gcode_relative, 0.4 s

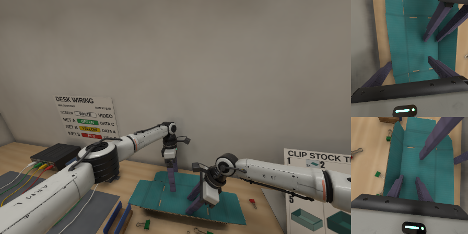R 494 32 19, -1 44 -90, 100 2 0, 43. L 587 120 39, -19 -15 -97, -97 -13 21, 128. Base. Camera 159 20 534, 91 20 -35, 22 -98 0

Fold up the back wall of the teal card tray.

T1 G91 G1 X0.0 Y0.0 Z0.0 A0.0 B0.0 C0.0 S43.9
T2 G91 G1 X-25.7 Y2.6 Z38.5 A-0.2 B3.0 C-3.1 S128.0
